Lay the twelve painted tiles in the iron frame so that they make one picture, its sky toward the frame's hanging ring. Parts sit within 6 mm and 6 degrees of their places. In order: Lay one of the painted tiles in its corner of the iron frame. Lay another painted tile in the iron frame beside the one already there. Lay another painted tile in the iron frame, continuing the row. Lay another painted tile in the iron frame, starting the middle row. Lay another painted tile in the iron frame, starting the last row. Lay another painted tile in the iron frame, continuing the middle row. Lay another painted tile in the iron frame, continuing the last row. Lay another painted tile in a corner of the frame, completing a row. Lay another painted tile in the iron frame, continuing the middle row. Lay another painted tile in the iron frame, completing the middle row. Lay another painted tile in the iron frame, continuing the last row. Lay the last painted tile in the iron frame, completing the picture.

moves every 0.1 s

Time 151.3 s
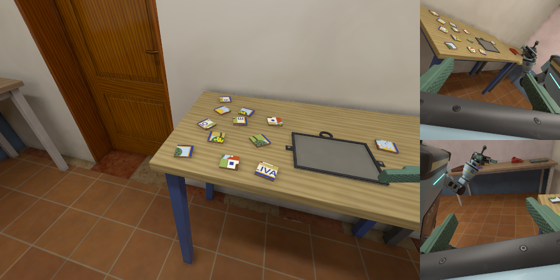C538 R559553282400507506505490599110e612613234 L403551290590507544543464418110e374599214 E491538

hold
R500497500 L500497500e498496497
R500491500e503490498 L500491500e495487493
R500484499501500500500e504482497 L500483499e493477490
R500477499e505477498 L500476499501500500500e492471491
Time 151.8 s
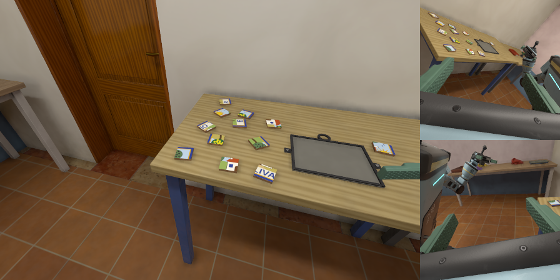C538 R559552283400507506505489599110e613613235 L403550291590507544543464417110e372598213 E491538

R500472500e506474502 L500472499e492468493
R500475500e504475500 L500475500e495471494
R500478500e501477498 L500477500e497473495
R500478500e500478497 L500478500e498474495
R500477500e501476498 L500477500e498473495
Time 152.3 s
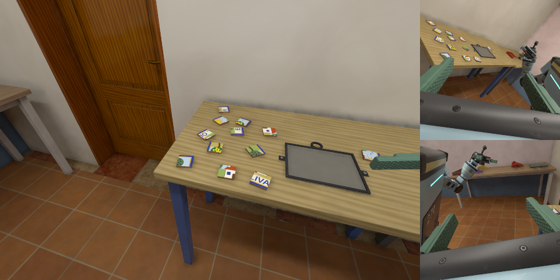C538 R558551287400506506505489599110e614613239 L403549295590507544543464417110e369595214 E491538

R500479500e501477497 L500479500e498473494
R500481500e500478495 L500481500e498474493
R500485500e499479493 L500486501e500475493
R500492501e497484490 L500493501e501480492
R500499501499500500500e499492493 L499500501499500500500e500489494
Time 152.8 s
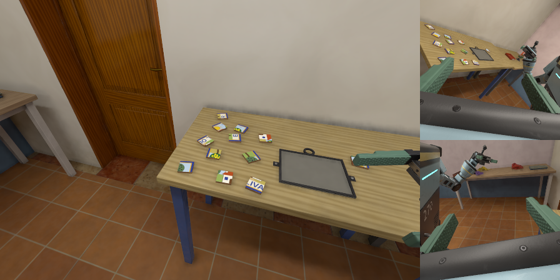C538 R557556293400507506505490599110e613614242 L402554301590507544543464417110e368594217 E491538

hold
hold
hold
hold
B501500498
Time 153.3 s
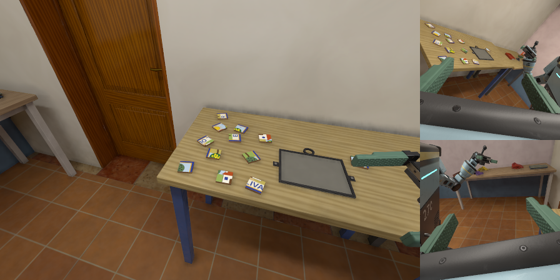C538 R557556293400507506505491599110e613613241 L402554301590507544543463418110e367593216 E491538

B507498490
B517495477
B527493463
B535490451
B542488441
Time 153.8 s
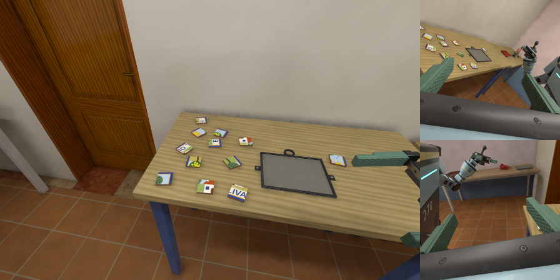C538 R557556293400507506505490599110e613613241 L402554301590507544543463418110e367593211 E491538

R501500501 L501500501 B548486433
B551484428
B553483425
B552484427
B549484429
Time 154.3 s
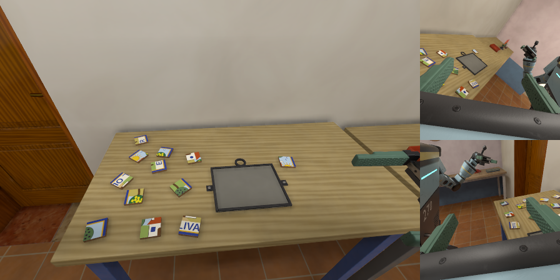C538 R557556293400507506505491599110e612613241 L402554301590507544543463418110e367593209 E491538

B545486436
B539488444
B532491454
B523493467
B514496481
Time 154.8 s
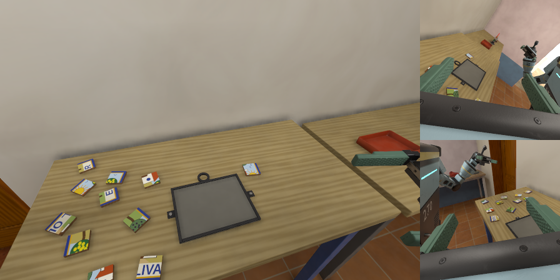C538 R557556293400507506505491599110e613613240 L402554301590507544543463418110e367593213 E491538

hold
hold
hold
hold
hold
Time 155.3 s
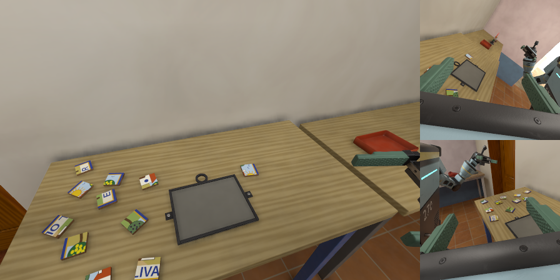C538 R557556293400507506505490599110e613613241 L402554301590507544543463418110e367593216 E491538

hold
hold
hold
E512505
E538516
E566528
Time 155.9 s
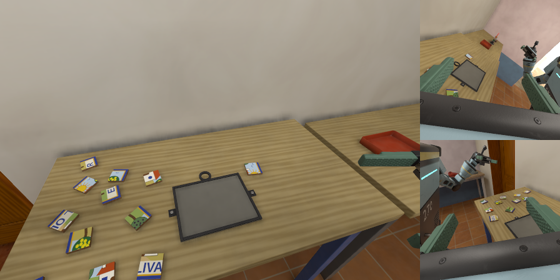C539 R560556290401507511510490599110e614612235 L405553306592507539539463416110e367593222 E494539

E582534
E575531
E549520
hold
hold
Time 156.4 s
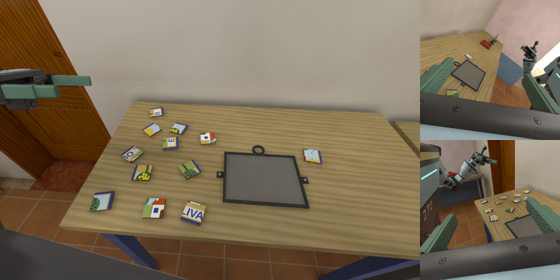C547 R577553268410507543542490590110e610610199 L436551334599507507509463407110e372590267 E513547

hold
hold
hold
hold
R501505507499503499460 L498509498501500503460
R502510514498506497460 L497520496502500507460
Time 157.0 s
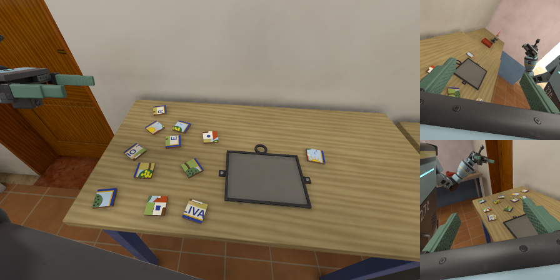C547 R578554269412508546545491589093e609610198 L436553334599510506510465407096e372590268 E514547

R502515522497510496468 L495530494504500511465
R503519528496513495500 L494537492505501513500
R504523532495515495500 L493544491505501515500
R504525534495516495500 L492547491505501516500
R504525535494516495500 L492548490505502517500
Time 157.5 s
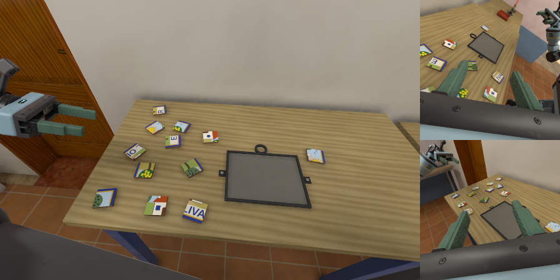C547 R579566286427520565565493575068e608610196 L432575329593535507516477404068e370592259 E514547

R504525536494516495500 L492548490505503517500
R505525536494516495500 L492548491506503517500
R505525536493517496500e500501510 L492548490505503517500
R506525536493517496500e499502514 L492549490505504518500
R505525536493517497500e497503517 L491548490505504517500
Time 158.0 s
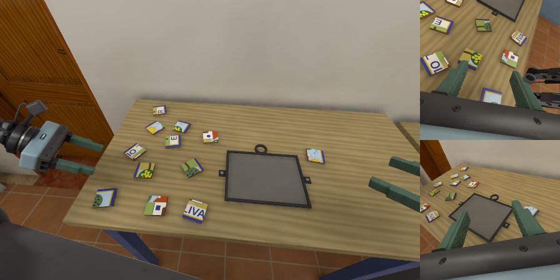C547 R582580305451534580584495554068e609610200 L428602324578562506514492401068e368593250 E514547

R505525536492517497500e495504521 L492546491504504516500
R505525536492517497500e492506526 L493542492503504514500
R506526536492517498500e488508529 L494532493502503511500
R506526536492517499500e484509531 L496522495502502508500
R506525536492517499500 L498511498501501505500
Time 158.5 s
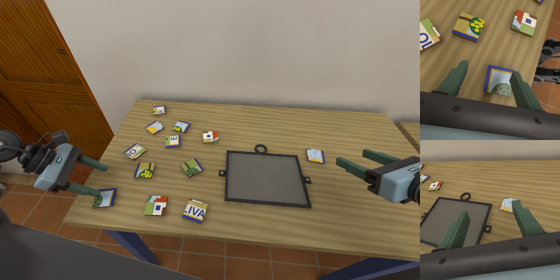C547 R585593324478548585596497526068e604613214 L425619320564576506509500400068e367593245 E514547

R506526536492517499500
R506527536492517500500 L500500500500500500500
R505526535491517501500
R505526535491517501500
R504525535492516501500e487494533
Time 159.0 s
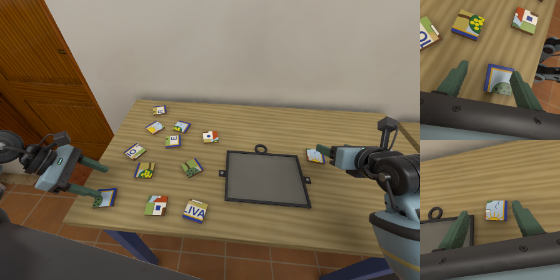C547 R588608344504561579600499496068e593615232 L425619320564577506509500400068e367593245 E514547

R503524534493515502500e515478530
R503522531493514502500e532467528
R506518523494512501500e525470524
R504513515496508501500e512480517
R501506508498504501500e505490509
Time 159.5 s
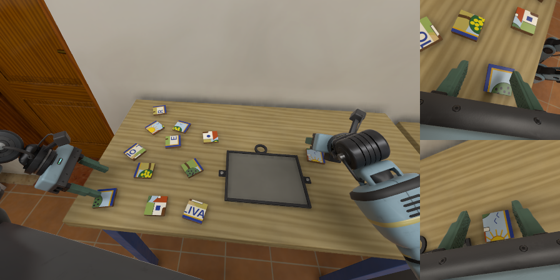C547 R590617356519568571597499475068e601603246 L425619320564577506509500400068e367593245 E514547

Re502497503
hold
R501499500
hold
hold
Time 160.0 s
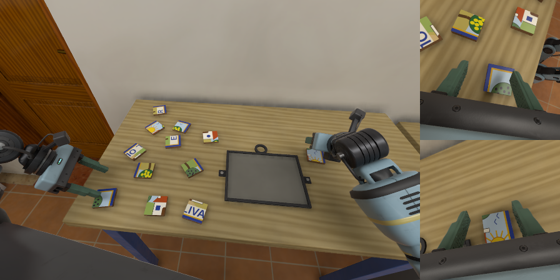C547 R590617356518568571597500475068e601602247 L425619320564577506509500400068e367593245 E514547

L501506494
L503512488
L504514485
L503514486
L502513491500501500500
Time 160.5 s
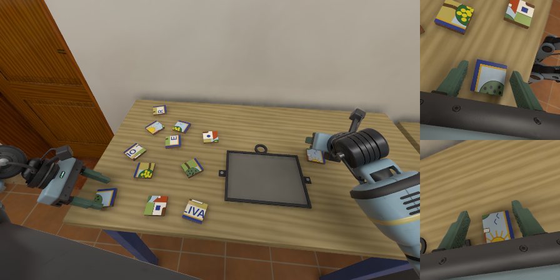C547 R590617356518568571597500475068e601602247 L426625313564577506509500400068e368595238 E514547

L500511497
L499507500
L500504500
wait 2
L500500500
hold
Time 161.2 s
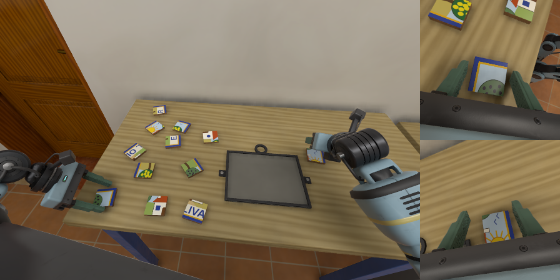C547 R590617356518568571597500475068e601602247 L426628313564577505508500400068e369596237 E514547

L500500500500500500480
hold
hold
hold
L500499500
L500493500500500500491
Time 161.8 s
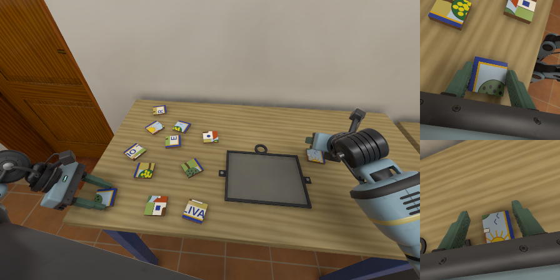C547 R590617356518568571597500475068e601602247 L426628313564577505508500400054e369596237 E514547

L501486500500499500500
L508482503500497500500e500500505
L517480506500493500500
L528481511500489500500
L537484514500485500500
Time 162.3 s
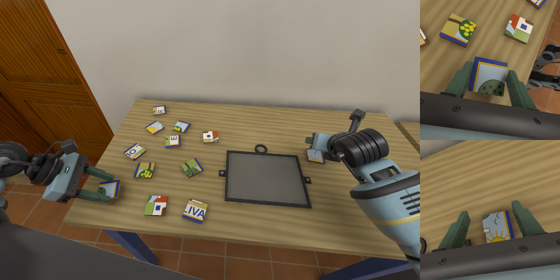C547 R590617356519568571597500475068e602602247 L433619316563577512518500402055e369596241 E514547

L543489516500482500500e512511521
L546493517500481499500e519517524
L548497517500481499500e525521527
L548500517500481500500e533524529
L548500517500480500500e542527529
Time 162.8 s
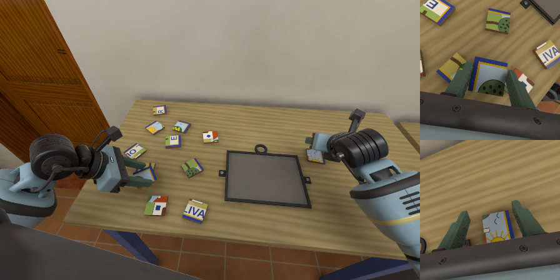C547 R590617356519568571597500475068e601602247 L458616325555577532550500414054e380605255 E514547

L548500517500480500500e549527529
L547500517501481500500e554525527
L547500517501481500500
L547500517500480500500
L546500516500481500500e548502530
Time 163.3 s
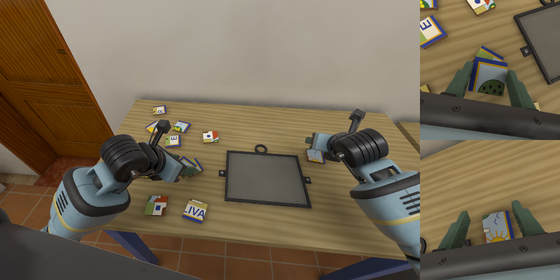C547 R590617356519568571597500475068e601602247 L484616334540577550578500438054e410617269 E514547

L542499514500483500500e524483543
L537498513501485500500e507467555
L535499514500485499500e510458558
L539501515499483499500e526457553
L543501516500481500500e541461544
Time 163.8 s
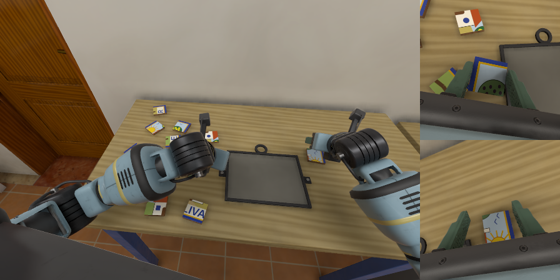C547 R590617356519568571597500475068e602602247 L506616341523577560593500464054e423601296 E514547

L542504515500482500500e549469530
L536506513500485500500e546478518
L527507509500489499500e536485509
L518507505500493499500e524492504
L509503502500497499500
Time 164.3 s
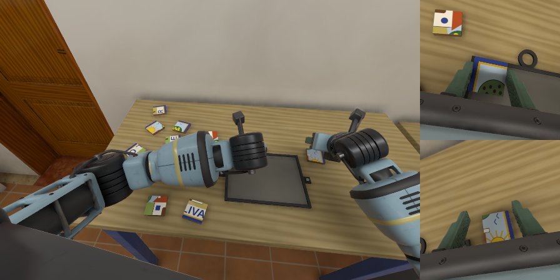C547 R590617356519568571597500475068e601602247 L523619347507577564599500489054e444590306 E514547

L502501500500499500500
hold
hold
R500506497 L499506500500501500500e496499501
R500512494e505501492 L498511500499502499500e494498501
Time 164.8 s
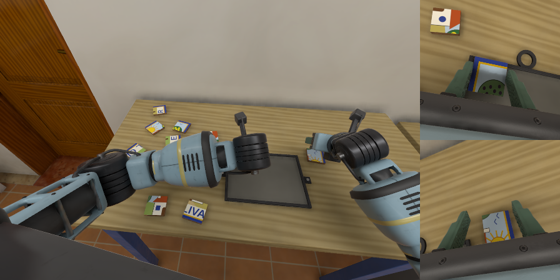C547 R590618356518568571597500475068e602602246 L524620347507576564599500489054e444590306 E514547

R500515493e508500490 L498512500e494498502
R500514493e508499491 L499510500e496497502
R500514495e507499493 L499508500e497496503
R500511499e505498497 L499505501e498495503
R500509500e504498499 L498504502e498495504
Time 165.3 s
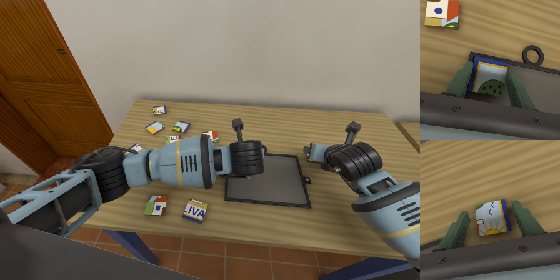C547 R590625353518568571597500475068e605602243 L523625347508577563599500488054e442588307 E514547

R500506500e503498499 L498503503e498494504
Re502499499 L499502502500500501500e499493504
R500501500 L499501502e499493504
R500501500 Le499496502
hold
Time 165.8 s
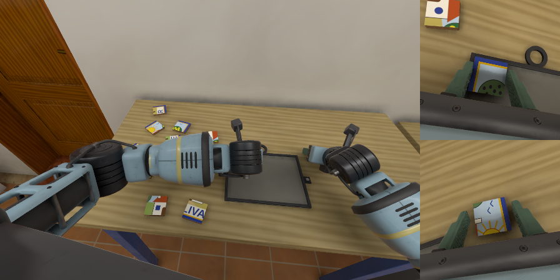C547 R590627353518568571597500475068e606601242 L522627348507577563599500488054e441585309 E514547

hold
hold
hold
R500500500500500500480 L499501501501500500510
hold
hold
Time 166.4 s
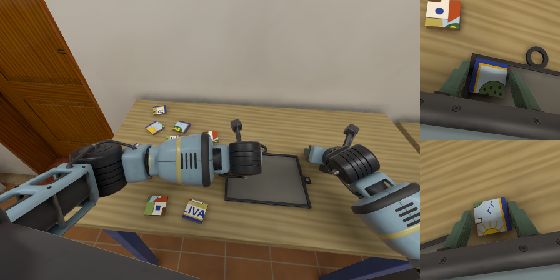C547 R590627353518568571597500475055e606601242 L522627348507577564599500489064e441585309 E514547

R500500500
R500499500 L500498500
R500493500500500500491 L500493500e499490505
R499486500 L499486501500501500500e498481510
R497481500501497500500 L492481504500502500500e490473513
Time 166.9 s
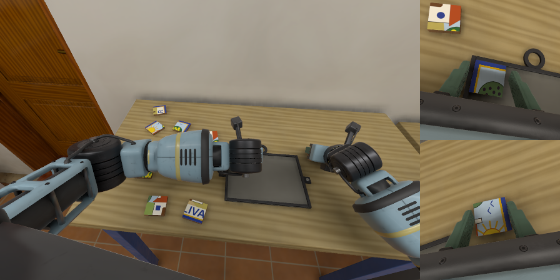C547 R590624353518568571597500475054e606601243 L522624349508577564599500488064e441581311 E514547

R493480499501493500500 L483480507500504500504e479474512
R488480499500489500500 L473481513501506500500e465481507
R483485498500486500500 L464487517502509500500e454488502
R481491498500484500500 L458492521502510499500e447490497
R480497498500482500500 L455497522502511499500e445491492
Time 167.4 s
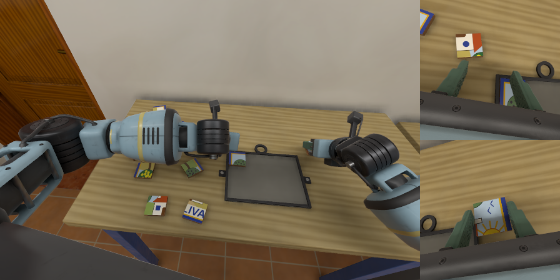C547 R583616352503568573600500496054e611597243 L507616356516575564597500475068e421571314 E514547

R480498498501481500500 L453499523502511500500e445490488
R479500497500482501500 L453500523502511500500e448489485
R479500497500482501500 L454499523503511499500e452488483
R480499497501482500500 L453499523503512499500e456487481
R480500497501481500500 L453500522502512499500e461487480
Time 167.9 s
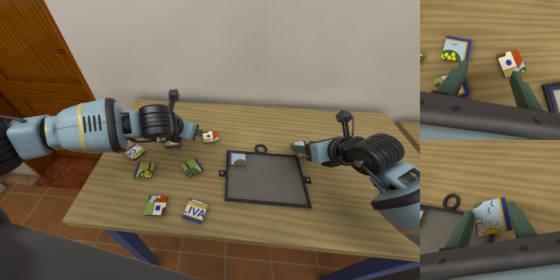C547 R572615351478568570595500530054e613594243 L481615369531572562589501455068e393565306 E514547

R479499497500481500500 L453499522502511499500e466486480
R480500497500482500500 L453500522502511499500e472486482
R480499497500482500500 L454500522502511499500
R480500496500482500500 L457502521502510499500
R480499496500482500500 L462504518501510499500
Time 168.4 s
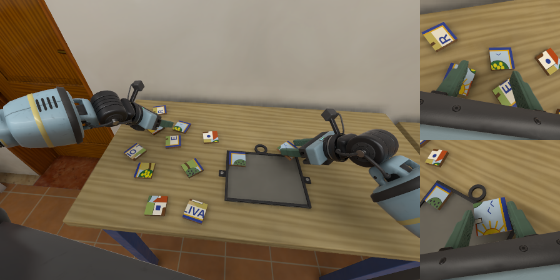C547 R561616350456568559580500560054e613591246 L457616381544569557579501438068e379559297 E514547

R480500496500482500500 L470506515501508499500
R480499497501482500500 L478506511502505499500
R480500497501482500500 L488505505501503499500
R480499497500482500500 L496501502
R481499496500482500500
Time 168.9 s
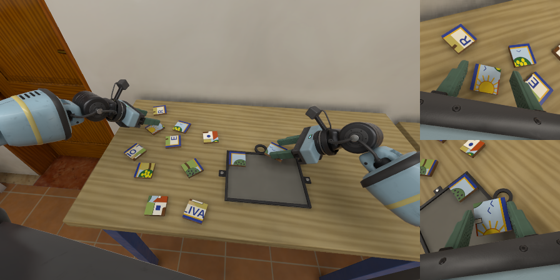C547 R550616348439568541555499583054e609589253 L447618386551567554573500431068e377559295 E514547

R480500496500482500500
R480501497501482500500
R481501497501482500500
R482504496500483500500
R483507497500484500500
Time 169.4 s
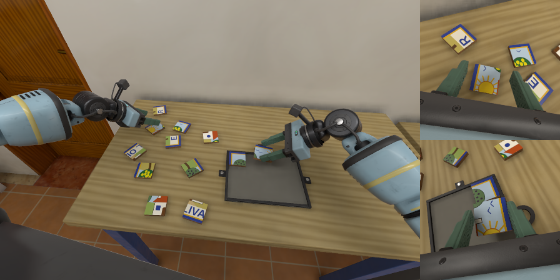C547 R540617346429568518524499597054e601587262 L447618386551567554573500431068e377559295 E514547

R487509498500488500500
R491508498500492500500
R495504499500495500500
hold
R500500500
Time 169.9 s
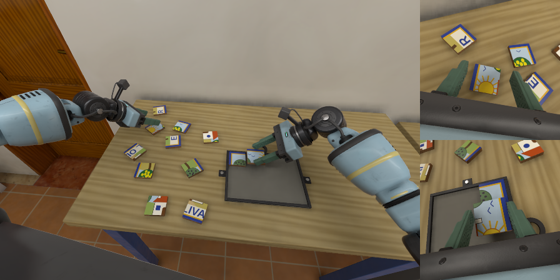C547 R535620346427568508510500600054e595587267 L447618386551567554573500431068e377559295 E514547

hold
hold
hold
R501506502500501499500 L501507501
R502511503 L502513501499500501500
R502511503500501499500 L503515502
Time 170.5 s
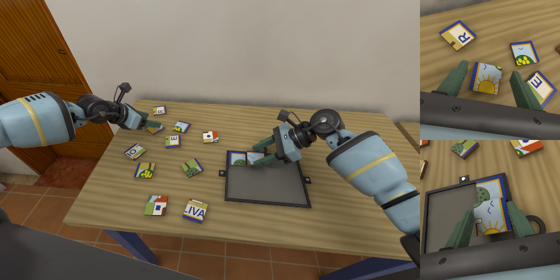C547 R536623346428569508511499599054e595587267 L447622386550568553573500431068e378560296 E514547

R501507502 L503514503
R500506501500500499500 L501514501
R499505501 L500512500
R498504502 L500509500
R498503503 L500506500
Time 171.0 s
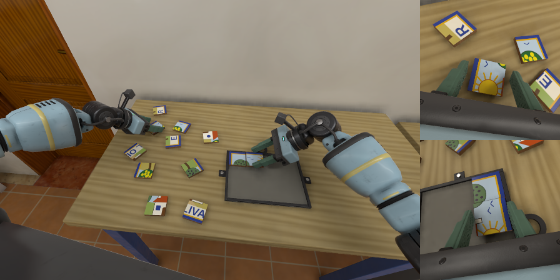C547 R536626347429570508511499599054e593588267 L448628387550568553573500431068e381563297 E514547

R498502503 L500504500
R498502502
hold
R499500502500501500500
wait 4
L499501500
hold
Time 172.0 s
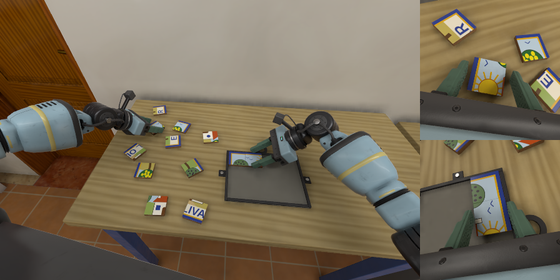C547 R535627348429570508511500599054e592587268 L448629387550568553573500431068e381563297 E514547

hold
hold
R500500500500500500500
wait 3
R500500500500500500510 L500500500500501500480
hold
hold
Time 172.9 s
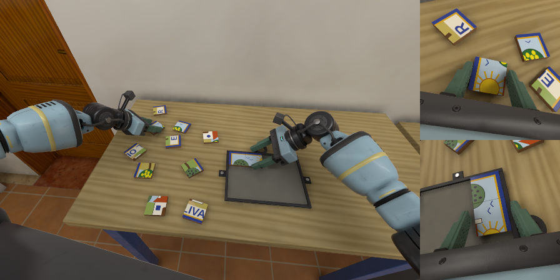C547 R535627348429570508511500599064e592587268 L448629387550568553572500431054e381563297 E514547

hold
R500498501 L500497500
R499491501501501501500 L499491500500500500491
R502484499501502501500 L502484499
R511481496500504500500 L511480495500502500500
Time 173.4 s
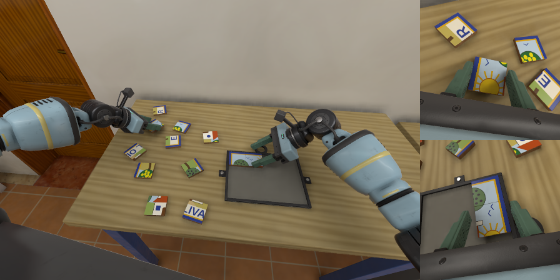C547 R536623348429570509512499599064e594587268 L448625387550568553572500431054e380562297 E514547

R521480492500507499500 L522479491500506500500
R532484488499510498500 L534481487500509500500
R540490485499513498500 L543485482500511500500
R546496484499516499500 L548489480500512500500
R549500482499517499500 L550493479500512500500e515499513
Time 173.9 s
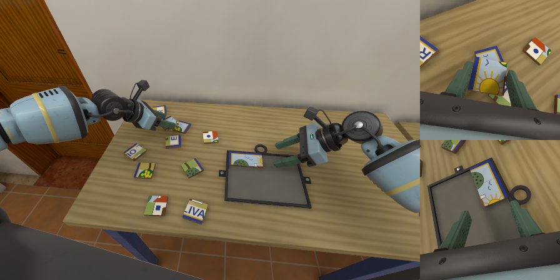C547 R553616341434572523533500594064e610586254 L466617379558568544560500420054e383560300 E514547

R549501482499517498500 L552496479500513499500e519500514
R549499482499517498500 L552498479500513500500
R548493483499517499500 L550500479500513500500
R548490482498516499500 L550501478500513500500
R549486482498516498500 L551499478500512499500
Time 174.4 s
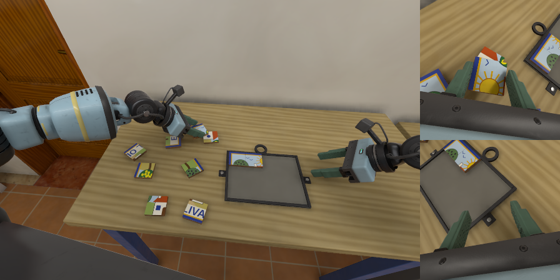C547 R580614331446574541561500579064e626582234 L494616367567568529539500408054e395562307 E514547

R548487482498516498500 L551499479500512500500
R546488484499516499500 L550501479500513500500e533503515
R539489486499514499500 L550500479500513500500
R529492489499510499500 L550500479500513500500
R519494493499506499500 L550500479500513500500
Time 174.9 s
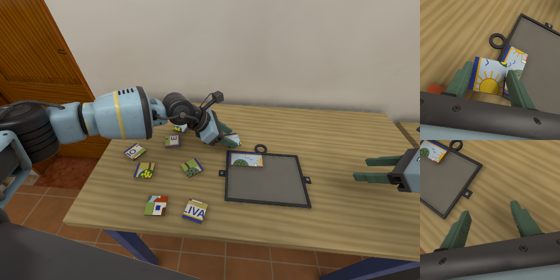C547 R602607322461576552580500560064e635573218 L521615355572568512516500401054e413564314 E514547

R509498497 L550505478500512500500
R502500500500501500500 L549507479500512500500
L546508481500512500500
R500500500 L540508483500510500500
L530508487500507500500
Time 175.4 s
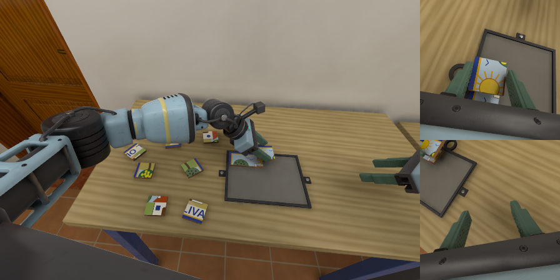C547 R604606322462576553582500558064e635572216 L546619344573568495493500400054e436570316 E514547

L519507491500505500500
L508503496
hold
hold
hold
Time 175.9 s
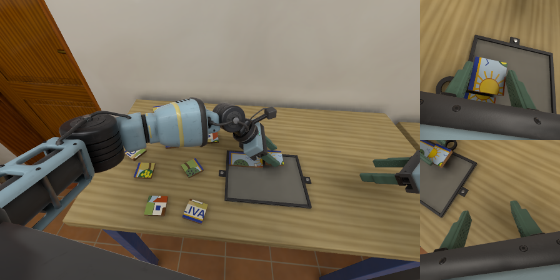C547 R604606322462576553582500558064e635572216 L551621342573568492489500401054e441571315 E514547

L501505501
L501510502
L501511502
L500508502
L500505501
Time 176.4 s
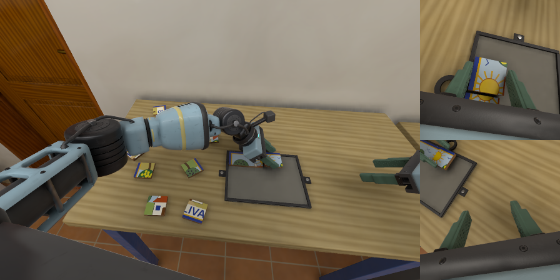C547 R604606322462576553582500558064e635572216 L552625342573568492489500401054e443574314 E514547

L499504501
L499504502501500500500
L498504502
L498503502501500500500
L497503502501500500500
